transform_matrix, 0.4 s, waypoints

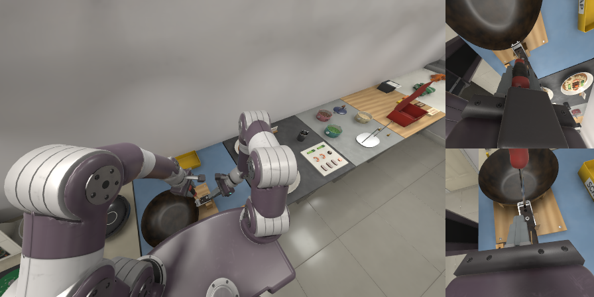R 281 -93 147, 2 76 -66, 100 -3 0, 0. L 302 -9 259, 0 -18 -98, 80 -60 10, 31. Base. Camera 10 -32 892, 56 -25 -79, -41 -91 0
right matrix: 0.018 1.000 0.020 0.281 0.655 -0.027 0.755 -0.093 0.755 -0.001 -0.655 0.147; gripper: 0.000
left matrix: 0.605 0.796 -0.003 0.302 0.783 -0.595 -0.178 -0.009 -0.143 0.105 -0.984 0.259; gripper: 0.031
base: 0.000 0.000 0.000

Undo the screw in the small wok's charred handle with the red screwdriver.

right matrix: 0.028 0.999 0.021 0.286 0.658 -0.034 0.752 -0.115 0.752 -0.008 -0.659 0.151; gripper: 0.040
left matrix: 0.603 0.798 0.000 0.302 0.786 -0.593 -0.177 -0.009 -0.141 0.106 -0.984 0.259; gripper: 0.021
